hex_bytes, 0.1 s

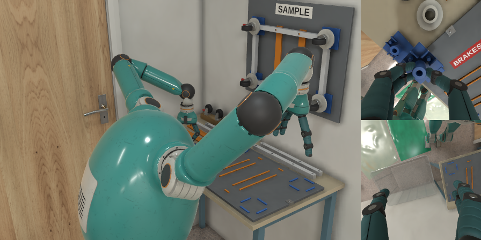R 308 499 1052, 0 100 0, -33 0 95, 126, tips 0 -75 146, 12 74 147, -12 74 147. L 11 782 1672, 0 100 0, 98 1 -22, 17, tips 0 17 144, 12 -19 146, -12 -17 146. Base. Camera 1691, -1 38 93, 100 3 0

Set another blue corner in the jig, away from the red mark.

8008008008008008000008008008008008008008008008007268D5801800800800FA5800800800800800800800800800800800800
